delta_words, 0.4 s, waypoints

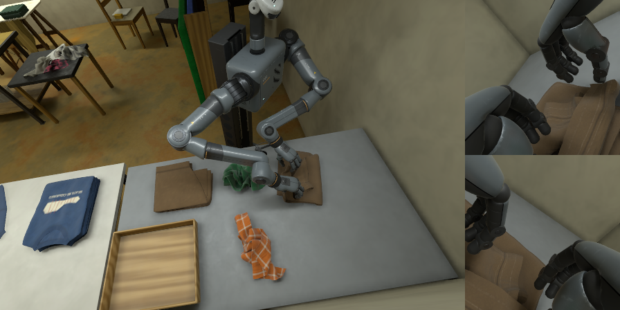R 172 917 409, 16 99 -1, 98 -16 -11, 34, tips 17 21 123, 26 72 125, 6 72 124, -15 72 121. L 178 918 534, 14 98 -10, -78 18 61, 34, tips 17 -21 123, 26 -72 124, 6 -72 124, -15 -72 121. Base. Camera 999, -9 82 56, 99 10 0

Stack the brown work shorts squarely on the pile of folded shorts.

R right 3 up 86 near 41 tipaway 2 cw 10 tipleft 10 close 1t500500500i500501500m500501500r500500500 L right 85 up 91 away 60 tipaway 7 cw 7 tipleft 8 close 1t500500500i500500500m500500500r500500500 B500500500
